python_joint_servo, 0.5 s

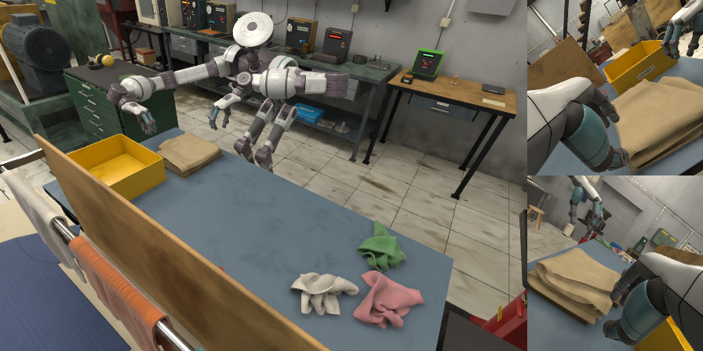R joints 113 33 -64 62 128 -73 -69, 904 -95 104, 1 44 -90, 0 90 44, 37, tips 21 29 153, 30 87 155, 6 87 154. L joints -22 116 66 133 53 -64 76, 695 208 165, 26 -2 -97, -96 7 -26, 50, tips 22 -23 154, 30 -93 155, 6 -93 155. Torso joints 267. Base. Camera 1586 1126 825, -65 -45 -61, -60 80 5
right.servo_j([1.964, 0.578, -1.113, 1.082, 2.238, -1.275, -1.208])
right.gripper.move(0.037)
right.move_thumb(0.021, 0.029, 0.153)
right.move_index(0.030, 0.087, 0.155)
right.move_middle(0.006, 0.087, 0.154)
left.servo_j([-0.389, 2.022, 1.157, 2.320, 0.920, -1.119, 1.319])
left.gripper.move(0.050)
left.move_thumb(0.022, -0.023, 0.154)
left.move_index(0.030, -0.093, 0.155)
left.move_middle(0.006, -0.093, 0.155)
torso.move(0.267)
base.move(0.000, 0.000, 0.000)

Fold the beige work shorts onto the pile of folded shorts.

right.servo_j([2.036, 0.547, -1.225, 1.220, 2.100, -1.202, -1.019])
right.gripper.move(0.048)
right.move_thumb(0.022, 0.022, 0.153)
right.move_index(0.030, 0.093, 0.155)
right.move_middle(0.006, 0.093, 0.154)
left.servo_j([-0.390, 2.022, 1.157, 2.321, 0.919, -1.118, 1.320])
